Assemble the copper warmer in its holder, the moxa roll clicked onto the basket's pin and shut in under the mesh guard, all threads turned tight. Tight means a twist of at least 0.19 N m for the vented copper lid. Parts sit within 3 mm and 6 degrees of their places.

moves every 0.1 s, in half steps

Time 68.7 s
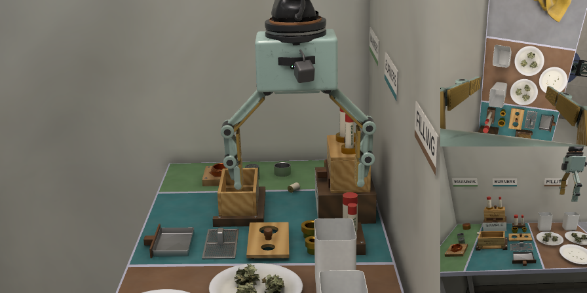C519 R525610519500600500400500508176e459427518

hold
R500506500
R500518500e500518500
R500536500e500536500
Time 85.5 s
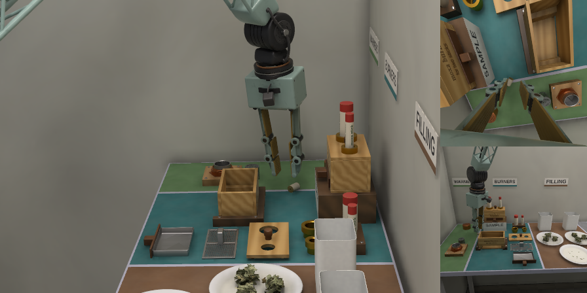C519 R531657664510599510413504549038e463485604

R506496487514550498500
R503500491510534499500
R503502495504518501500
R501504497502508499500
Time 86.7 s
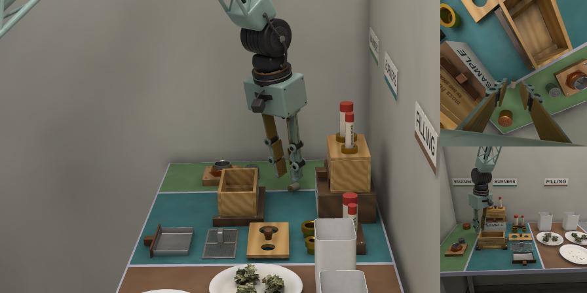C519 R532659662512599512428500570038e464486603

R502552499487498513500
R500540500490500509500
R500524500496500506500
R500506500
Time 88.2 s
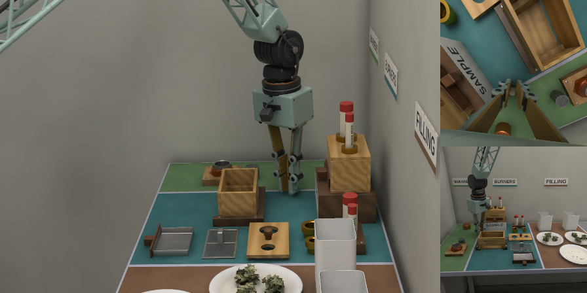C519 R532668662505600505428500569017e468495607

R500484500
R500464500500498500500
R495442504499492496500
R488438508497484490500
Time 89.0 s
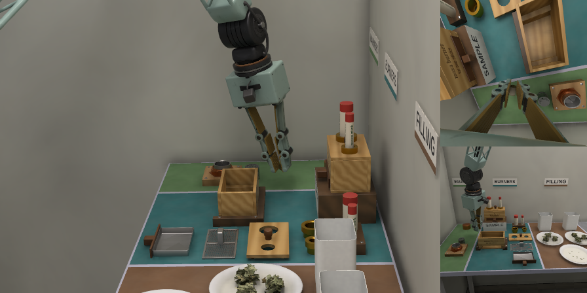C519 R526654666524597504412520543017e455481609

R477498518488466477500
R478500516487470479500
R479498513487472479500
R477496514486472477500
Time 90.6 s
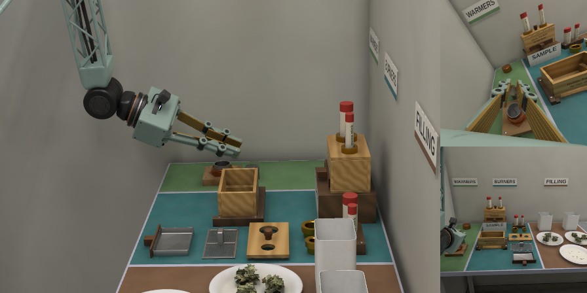C519 R497650685592539499481543412017e410502652

R451494529429480450500
R456494525435486456500
R466502519448490462500
R477512512464496474500
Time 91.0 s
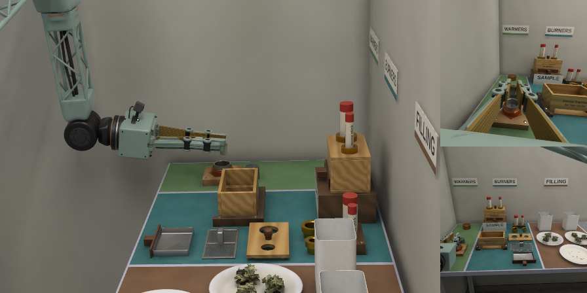C519 R488650691599512498497506400017e399522665

R487522506480498483500
R496520499489500493500
R499512498
hold
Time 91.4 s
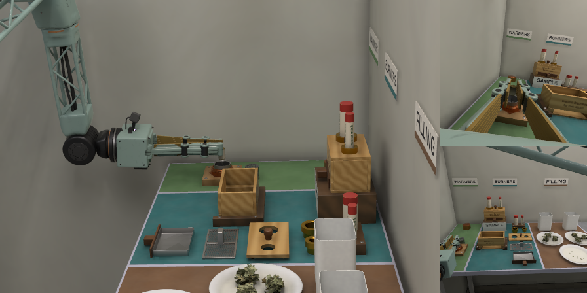C519 R487653691600507498498500400017e397532668

hold
R500500500
hold
hold
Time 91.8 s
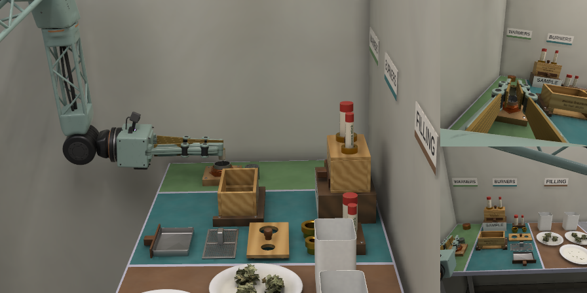C519 R487653691600507498498500400017e397531668

hold
R500506500
R500514500
R500518500
R500518500
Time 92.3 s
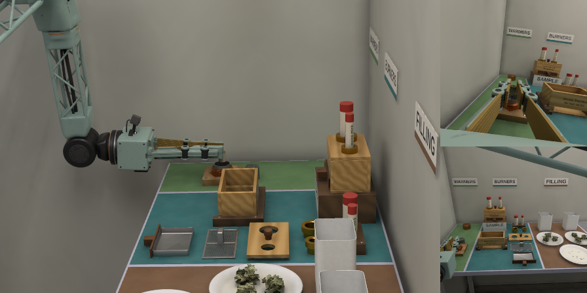C519 R487655691600507497497500400017e397534669

R500518500
R500520500
R500516500
R500510500
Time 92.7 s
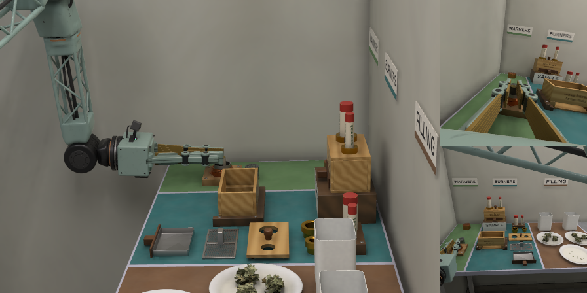C519 R487659691600507497497500400017e397537670

hold
hold
hold
R501500502500500500510
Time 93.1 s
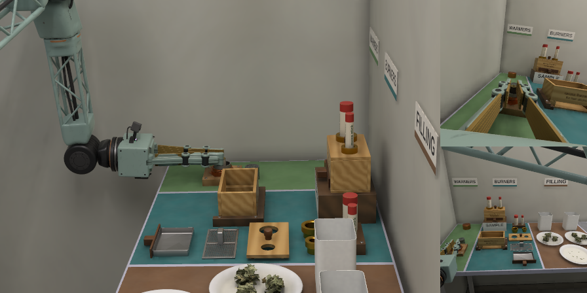C519 R487659691600507498498500400017e398537670

R501500502500500500507
R500500500
hold
hold
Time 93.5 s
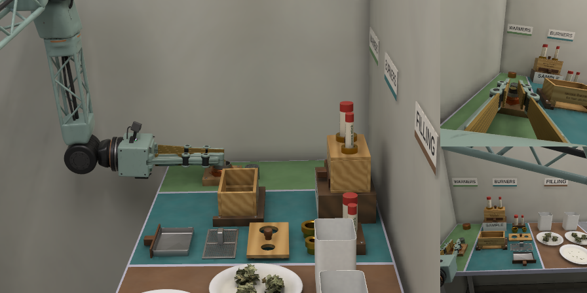C519 R487659691600507498498500400025e398537670

hold
R500496500
R500488500501500502500
R500486500499500504500
R500488500499500504500
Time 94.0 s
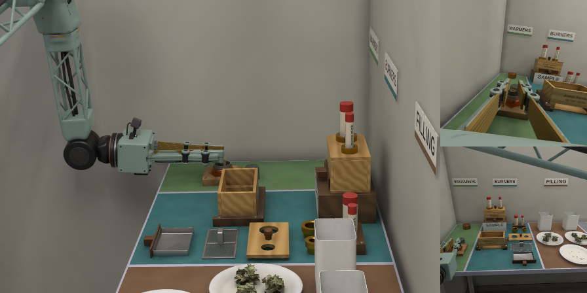C519 R487657691600509498498500400025e397535669

R500496500
R500498500501500502500
hold
R500500500500500500476
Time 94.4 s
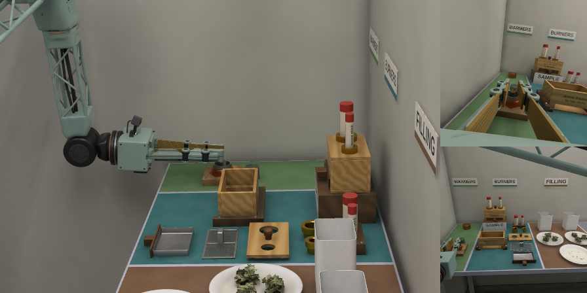C519 R487657691599510498498500400025e397533668

R500500500
hold
hold
hold
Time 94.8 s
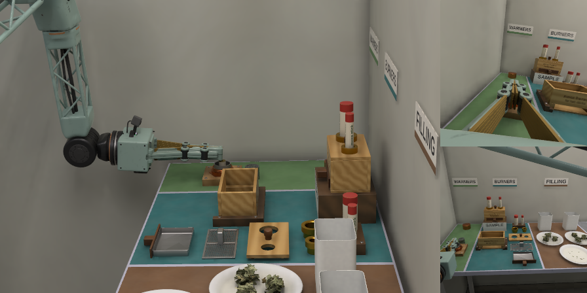C519 R487657691599510498498500400000e397533668

hold
R500502500
R500504500
R500506500
R500508500
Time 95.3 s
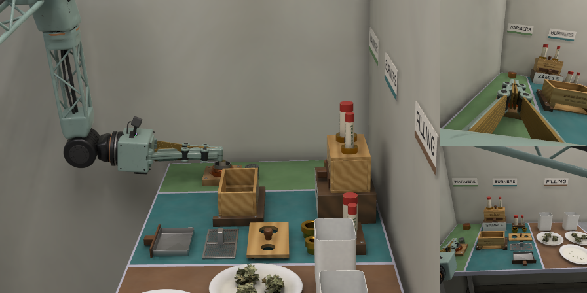C519 R488657691599510498498500400000e398534669

R500510500
R500510500
R500512500
R500514500
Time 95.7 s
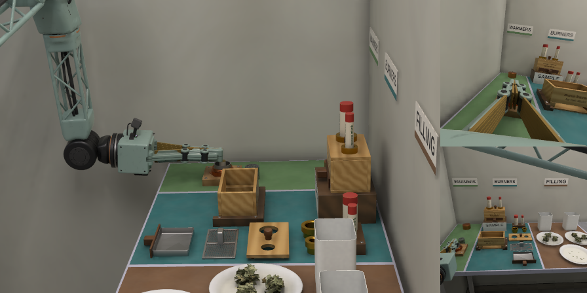C519 R488658691600509498498500400000e398535669

hold
hold
R502512499
hold
hold
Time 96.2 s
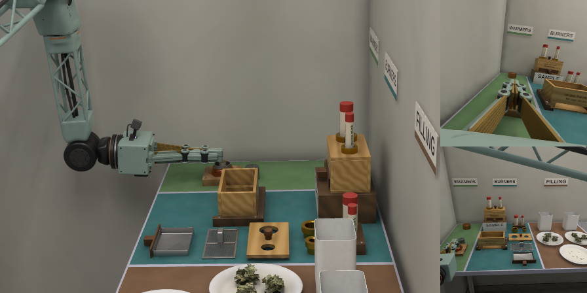C519 R487658691600508498498500400000e398536669

R500496500
R502478499500500506540
R506464498501500510540
R510464499502500518540
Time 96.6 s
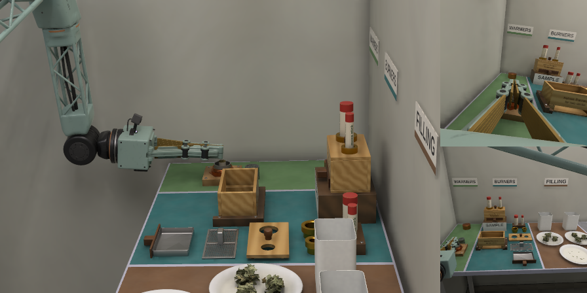C519 R488654691599511498498500400008e398530667

R518480498502502531540
R525492498501502542534
R527500498503502547500
R526502496504502549500
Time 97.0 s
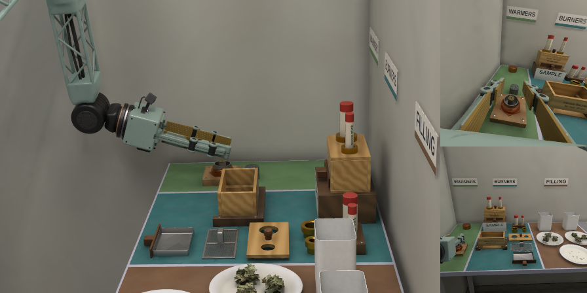C519 R492652691594535498497501400056e403510658

R526502496502500552500
R528502495503500554500
R528500497503500554500
R527500498503500554500
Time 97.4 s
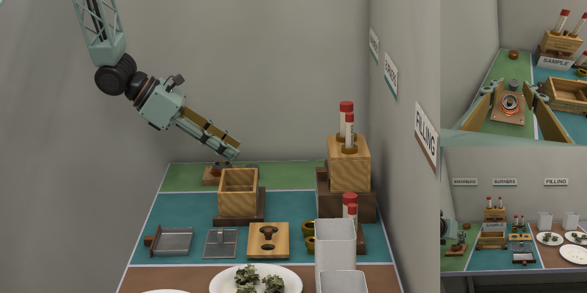C519 R498653690577564497496501400056e413492645

R527500498504500549500
R525500498505502547500
R521500499503502541500
R519500500503500535500
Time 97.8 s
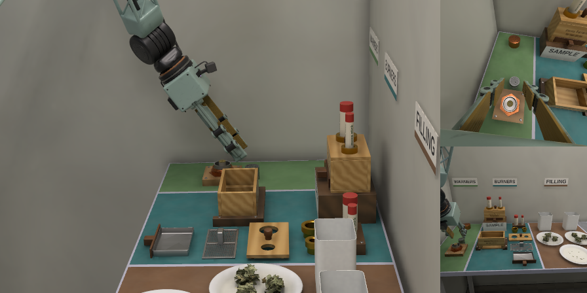C519 R502653690554584498494501400056e425484633

R516502497502500533500
R517502494502500531500
R518502496504500530500
R516502497504500530500
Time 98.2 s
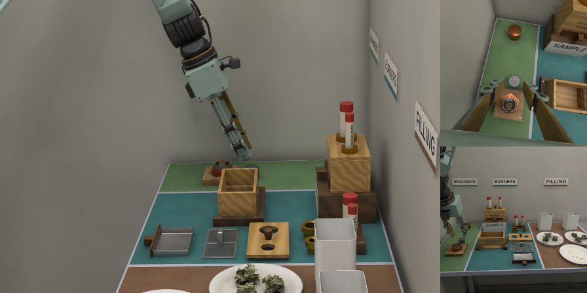C519 R506653689535594499494501400056e434483627

R518502496502502533500
R518502496501502535500
R516504499501502535500
R516506497500500534500
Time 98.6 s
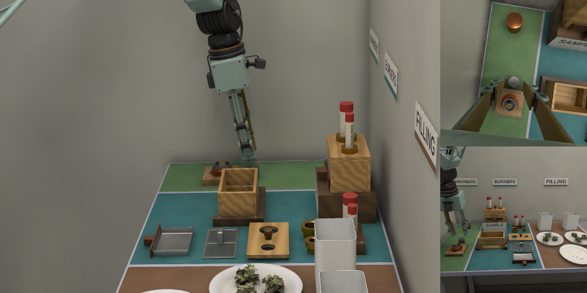C519 R510653689514599499492500400056e445487623

R510514499502500527500
R505528496502500518500
R501528497
R499520498501500504500
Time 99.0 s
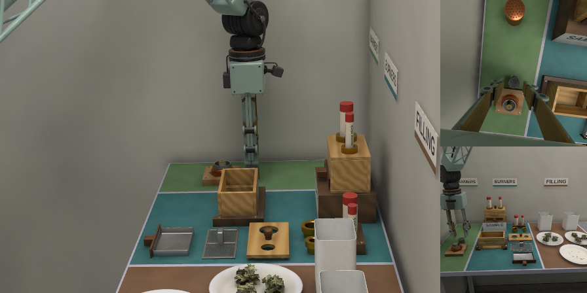C519 R511656689500600499492499400056e453494622

hold
hold
hold
R499514498
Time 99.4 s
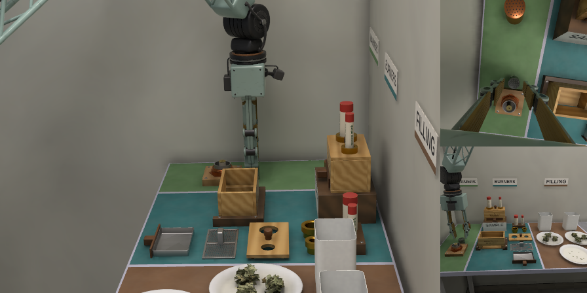C519 R511657689500600500492500400056e453495622

R499526498
R499528498
R500516500
R500506500
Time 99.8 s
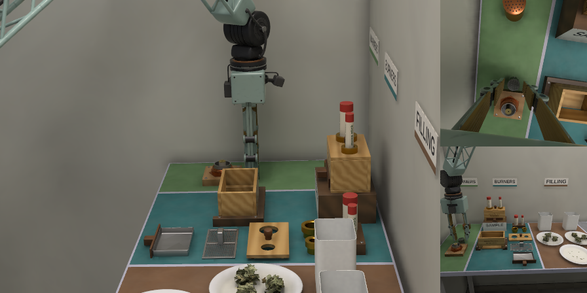C519 R511662689500600500492500400056e454497623

hold
R499500498500500500476
R500500500
hold
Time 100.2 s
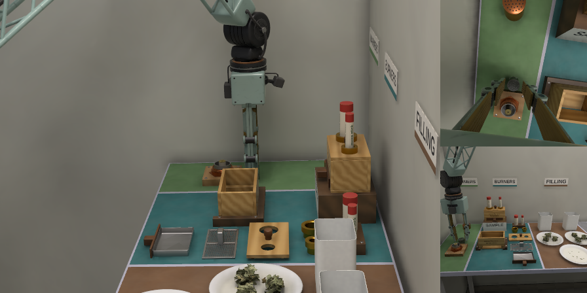C519 R511662689500600500492500400046e454498623

hold
hold
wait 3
R500486500
R498470501
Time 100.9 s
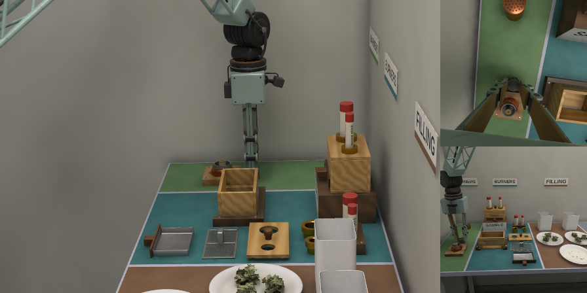C519 R511661689500600500492500400035e454497623

R492444501
R482430502
R456434506
R432452510
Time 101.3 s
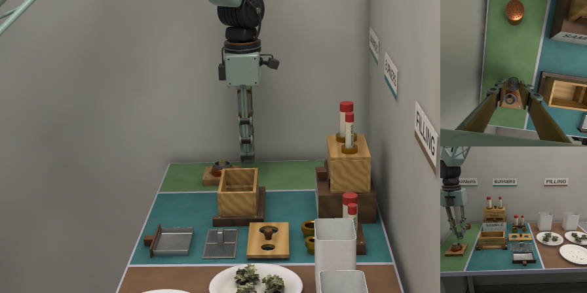C519 R507649689500600501492501400035e449488620

R423476510
R431488508
R454510507
R474522504
